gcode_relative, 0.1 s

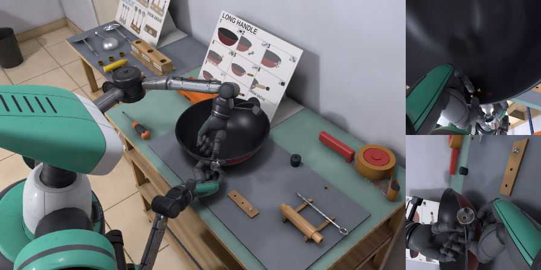R 500 129 81, 44 90 8, 76 -32 -57, 0, tips 18 36 107, 20 55 108, 7 45 63, -10 43 57, -21 42 51. L 499 130 84, -51 -78 -37, 18 -52 84, 4, tips 18 -32 107, 18 -58 108, 7 -45 63, -10 -42 56, -22 -42 51. Base. Camera 298 -659 952, 17 71 -68, 95 -30 -8

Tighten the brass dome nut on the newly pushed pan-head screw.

T1 G91 G1 X0.0 Y0.0 Z0.0 A0.0 B0.0 C0.0 S0.4
T2 G91 G1 X-0.3 Y-0.1 Z0.6 A2.9 B4.1 C1.9 S3.5
T2 M100 (thumb) 0.0 -1.8 -0.1
T2 M100 (middle) 0.0 0.6 2.7
T2 M100 (ring) 0.0 0.1 2.2
T2 M100 (little) 0.0 0.1 1.6
